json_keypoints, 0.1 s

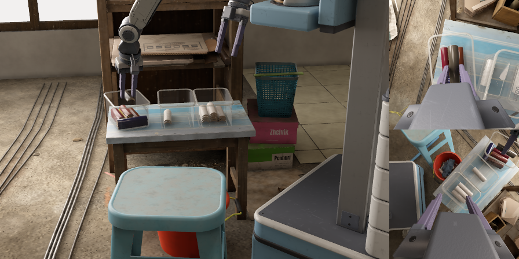R 629 -1 592, 5 34 -94, 99 -14 0, 60. L 881 203 451, 30 -17 -94, -47 -88 1, 25. Camera -423 1443 1044, 59 -72 -38, -78 -63 -1
{"right": {"points": [623.4, -41.8, 704.9, 589.2, 4.7, 592.2, 668.9, -6.3, 592.3]}, "left": {"points": [845.5, 223.3, 564.4, 870.1, 183.4, 451.6, 891.7, 223.5, 451.3]}}

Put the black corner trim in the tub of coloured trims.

{"right": {"points": [623.4, -41.9, 704.8, 589.2, 4.7, 592.1, 668.9, -6.3, 592.1]}, "left": {"points": [853.8, 223.7, 530.2, 880.5, 186.9, 417.3, 899.1, 222.9, 417.3]}}
